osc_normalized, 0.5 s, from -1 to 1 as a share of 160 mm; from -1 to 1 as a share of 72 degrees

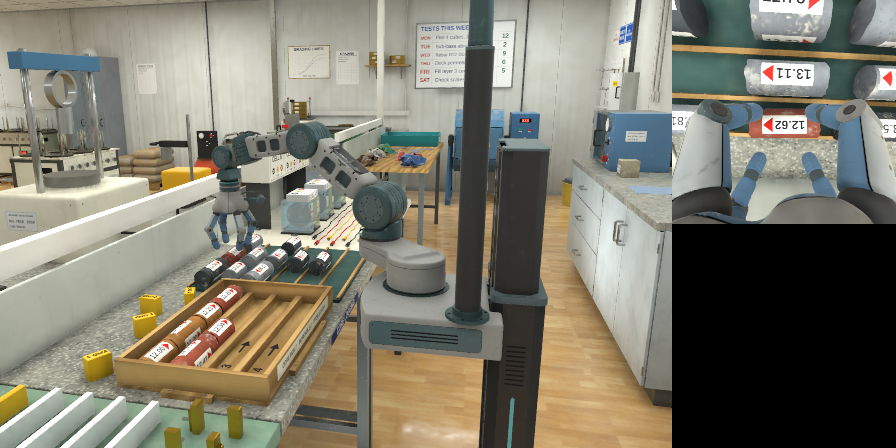R 643 -265 81, 0 0 -100, 68 73 0, 79, tips 0 -49 158, 49 0 157, 0 49 157, -48 0 157. Base. Camera -46 1262 537, 22 -94 -24, -97 -23 -1

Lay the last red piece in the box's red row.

[-0.004, 0.009, -0.163, -0.006, 0.004, 0.000, 0.01, 0.000, 0.000, 0.000, 0.000, 0.000, 0.000, 0.000, 0.000, 0.000, 0.000, 0.000, 0.000, 0.000, 0.000, 0.000]
